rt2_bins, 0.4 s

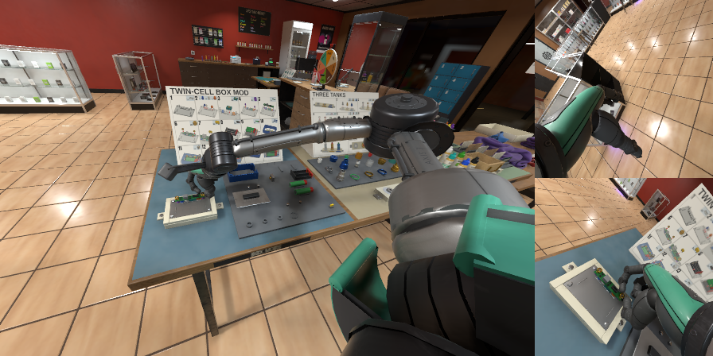R 534 -195 37, 5 0 -100, 100 -4 5, 0, tips 9 37 105, 26 54 107, 6 44 72, -10 41 65, -22 40 58. L 477 359 298, 0 0 -100, -85 -53 0, 96, tips 15 12 123, 21 -106 124, 4 -106 125, -13 -107 122, -28 -104 102. Base. Head -40 30. Camera 130 -59 400, 59 -56 -59, -64 -76 9

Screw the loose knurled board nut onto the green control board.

0 128 128 128 128 128 128 255 131 129 127 127 126 128 128 128 128 128 128 128 128 128 128 128 128 128 128 128 128 0 128 128 128 128 128 128 128 128 128 128 128 128 128 128 128 128 128 128 128 128
